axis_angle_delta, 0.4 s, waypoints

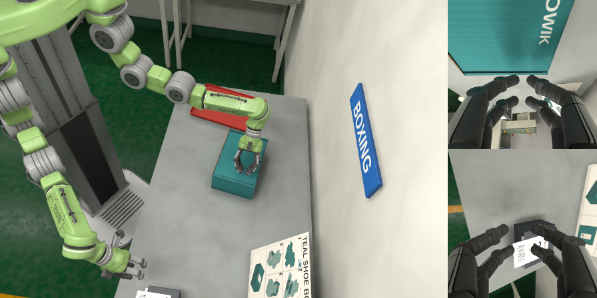R 582 -270 945, 40 24 -89, 78 43 46, 31, tips 19 -27 146, 18 20 146, -18 21 146, -18 -21 146. L 647 268 972, 20 -46 -86, 94 33 4, 10, tips 19 13 146, 18 -12 146, -18 -13 147, -18 13 147. Base. Camera 916 -364 2014, -31 51 -80, 80 59 7

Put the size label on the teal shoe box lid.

right position: 2.4 -6.7 -1.1; rotation: 0.46 -0.89 -0.02 27.4; gripper: 2.6; thumb: 0.0 0.5 0.1; index: 0.0 0.2 0.1; middle: 0.0 0.2 0.1; ring: 0.0 -0.1 0.1
left position: -0.1 -0.1 0.0; gripper: 1.0; thumb: 0.0 0.0 0.0; index: 0.0 0.0 0.0; middle: 0.0 0.0 0.0; ring: 0.0 0.0 0.0
base: 0.0 0.0 0.0
